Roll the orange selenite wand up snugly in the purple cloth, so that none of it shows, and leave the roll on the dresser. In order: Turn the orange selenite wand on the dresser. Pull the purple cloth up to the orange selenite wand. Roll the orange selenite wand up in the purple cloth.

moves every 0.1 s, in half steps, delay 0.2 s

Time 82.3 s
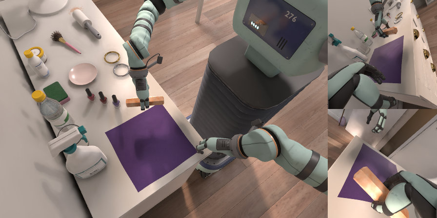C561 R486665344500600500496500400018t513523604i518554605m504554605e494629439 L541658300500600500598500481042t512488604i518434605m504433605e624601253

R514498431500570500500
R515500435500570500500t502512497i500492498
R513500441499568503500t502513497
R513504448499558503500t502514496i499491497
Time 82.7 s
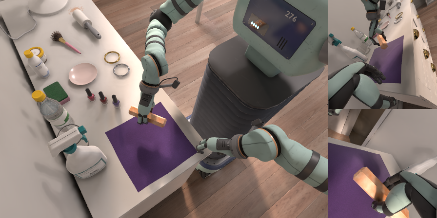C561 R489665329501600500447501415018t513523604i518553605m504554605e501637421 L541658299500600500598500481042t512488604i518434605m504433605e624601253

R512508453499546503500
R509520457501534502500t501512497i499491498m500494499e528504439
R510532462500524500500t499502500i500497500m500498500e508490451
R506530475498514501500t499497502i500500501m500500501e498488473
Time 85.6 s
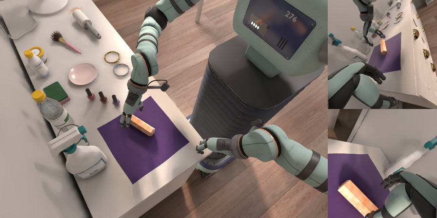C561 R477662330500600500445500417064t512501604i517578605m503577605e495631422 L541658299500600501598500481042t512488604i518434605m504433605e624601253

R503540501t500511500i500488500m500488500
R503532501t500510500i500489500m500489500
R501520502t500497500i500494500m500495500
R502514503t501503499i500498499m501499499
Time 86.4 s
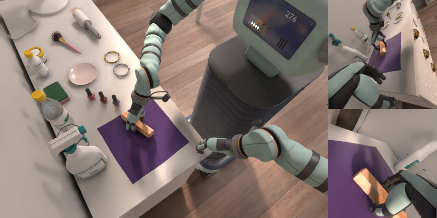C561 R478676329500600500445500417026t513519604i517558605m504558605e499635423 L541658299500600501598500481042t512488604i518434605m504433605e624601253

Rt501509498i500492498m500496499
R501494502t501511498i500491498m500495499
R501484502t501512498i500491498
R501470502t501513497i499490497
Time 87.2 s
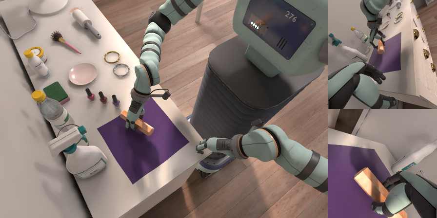C561 R478670329500600500445500417021t513521604i517555605m503555605e497634422 L541658299500600501598500481042t512488604i518434605m504433605e624601253

hold
hold
R507498491500510500500
R515500479500520500500
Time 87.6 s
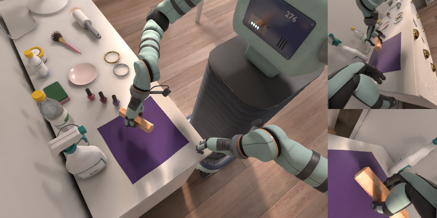C561 R478667329500600500445500417018t513523604i518553605m503554605e496632422 L541658299500600501598500481042t512488604i518434605m504433605e624601253

R522504470500530500500
R524508467500534500500
R522514470500528500500
R517520478498518501500
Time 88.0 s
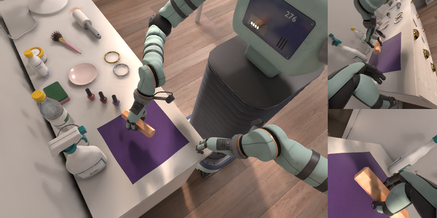C561 R481669324501600500431500427018t513523604i518553605m503554605e501636413 L541658299500600500598500481042t512488604i518434605m504433605e624601253

R510520489
R506518499500502500500
hold
hold
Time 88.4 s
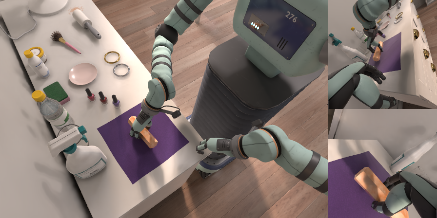C561 R484673320500600500423500436018t512523604i518553605m503554605e505638409 L541658299500600501598500481042t512488604i518434605m504433605e624601253

R499496503
hold
Rt501512497i499492498
R501496502t500504499i500497499m500498499
Rt500499500i500501500m500501500
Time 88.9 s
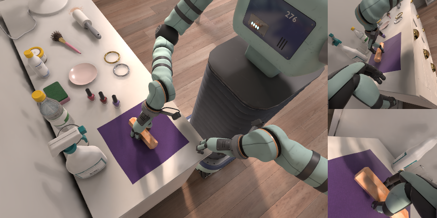C561 R484675320500600500423500436018t512523604i518553605m503554605e505639409 L541658299500600501598500481042t512488604i518434605m504433605e624601253

Rt500499500m500502500
Rt500499500i500502500m500502500
Rt500498500i500502500m500502500
Rt500495500i500507500m500506500
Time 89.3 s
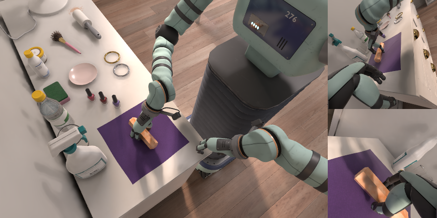C561 R484675320500600500423500436022t512521604i518555605m503555605e505639409 L541658299500600501598500481042t512488604i518434605m504433605e624601253

Rt501491500i500511500m500511500
Rt501491500i500511500m501511500
Rt500494500i500506500m500505500
Rt500499500i500501500
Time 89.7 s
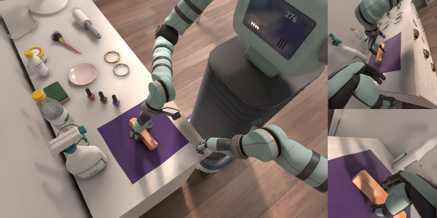C561 R484675320500600500423500436035t512515604i518562605m503562605e505639409 L541658299500600501598500481042t512488604i518434605m504433605e624601253

Rt500502500m500498500
hold
Ri500499500
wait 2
R501494502
R501480502
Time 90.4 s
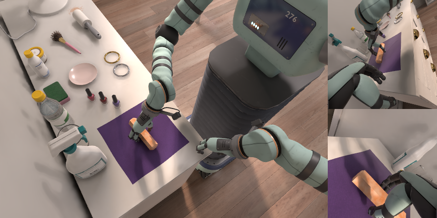C561 R484675320500600500423500436042t513512604i518567605m503566605e505639409 L541658299500600501598500481042t512488604i518434605m504433605e624602253

R500462504 L498498504
R502450511500498500500 L487502513
R502448520500492500500 L471508522500498500500
R504464537500476500500 L461512528500496500500
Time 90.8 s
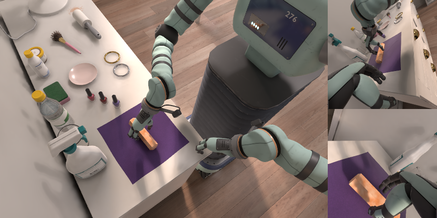C561 R484668321500600500424500435042t513512604i518567605m503566605e505638409 L540659300500600501598500481042t512488604i518434605m504433605e622603253

R506486557498460501500e470486574 L456514531
R508500575498452501500 L455514534498496501500
R508506584500446500500 L455512534
R509508581500446500500 L457514533498496501500
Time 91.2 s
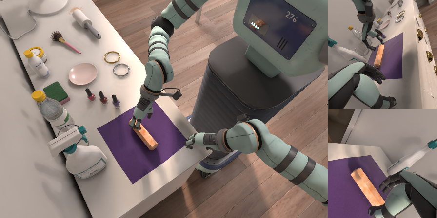C561 R485664332499600499443499418042t513512604i518567605m503566605e499636424 L530662306500600501599500483042t512488604i518434605m504433605e611611256

R510512575500450500500 L458516530
R508518563500458500500 L461520528500498500500
R505524551499470498500 L465524523500496500500
R506530536501480497500 L477530516
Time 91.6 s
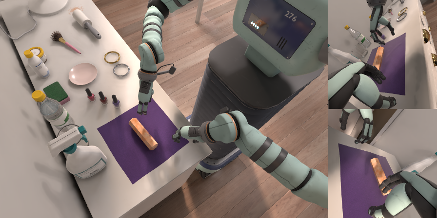C561 R487666346499600499473499404042t513512604i518567605m503566605e497631440 L522666312500600500599500485042t512488604i518434605m504433605e603616260

R504530526502488499500 L489532509
R502524515 L498526504
R503516505 L500518500
R504512500 L503512501
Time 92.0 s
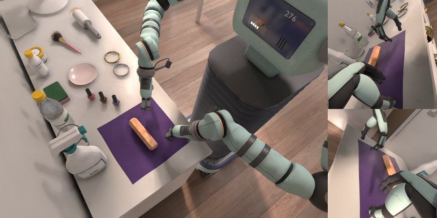C561 R487673353500600499486499401042t513512604i518567605m503566605e498628449 L517673315500600500599500487042t512488604i518434605m504433605e598622265

R502510499 L503508501
hold
R501500502
hold
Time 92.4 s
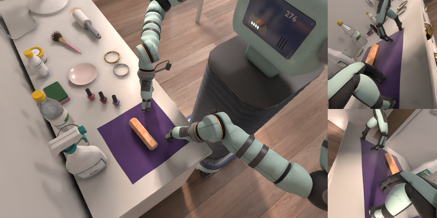C561 R488676353500600499486499401042t513512604i518567605m503566605e499629449 L517676315500600500599500487042t512488604i518434605m504434605e598624266

Rm500501500
Rt500503500i500497500m500497500 Lt500497500i500502500m500502500
R502502499t500505500i500495500m500495500 L500502500t500495500i500505500m500504500
R501502497i500495500 L498502501
R500502496t500505500i500495500m500495500 L496504500t500495500i500504500m500504500
R500504496i500495500m500495500 L496504500i500504500m500504500
R500504496t500504500i500495500m500495500 L497504499t501496500i500504500m500504500
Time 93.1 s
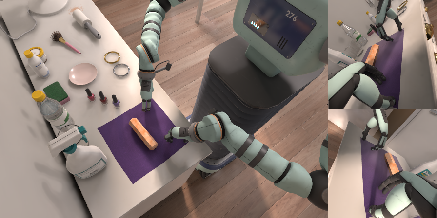C561 R488676353500600499486499401036t513514604i518563605m504563605e499630448 L516676316500600500599500487036t512485604i518437605m504437605e597624267

R500504496t500504500i500494500m500495500 L497504499t501496500i500504500m500504500
R500504496t500504500i500494500m500495500 L496504500t501496500i500504500m500504500
R501504497t500504500i500494500m500495500 L496504500t501495500i500504500m500504500
R501504497t500504500i500494500m500495500 L496504500i500504500m500504500
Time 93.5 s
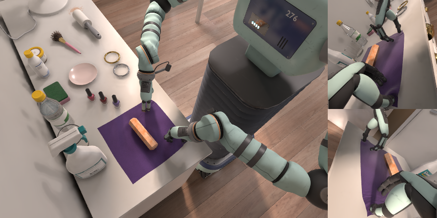C561 R487676352500600499486499401027t513517604i518558606m504557605e498630447 L515676316500600500599500487030t512484604i518441605m504441605e596624267

R501504497t500504500i500493500m500495500 Lt500495500i500504500m500504500
R501504497t500504500i500493500m500495500 L497504499t500495500i500504500m500504500
R501504497t500505500i500492499m500494500 L496504500t500495500i500504500m500504500
R501506497t500505500i500491499m500494500 L496504500t500494500i500505500m500504500
